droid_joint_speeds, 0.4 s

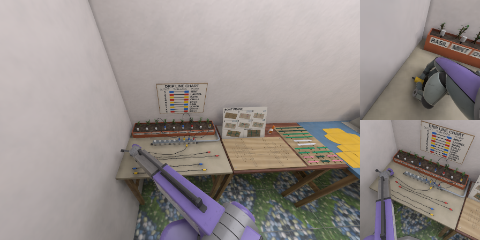R joints -32 71 212 -20 -30 67, 734 418 -3, 8 41 -91, 98 -21 -1, 0, tips 19 36 104, 19 58 103, 7 32 73, -8 28 66, -17 31 57. Torso joints 704. Base. Camera 39 153 893, 74 -17 -64, -23 -97 0

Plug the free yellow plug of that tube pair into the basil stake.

[0.00, 0.09, -0.028, 0.07, -0.08, -0.09, 1.00, -0.004, -0.027, 0.017, -0.006, 0.024, 0.017, 0.001, 0.003, -0.008, 0.000, 0.000, -0.005, 0.000, 0.000, 0.000, 0.000, 0.000, 0.000, 0.000]
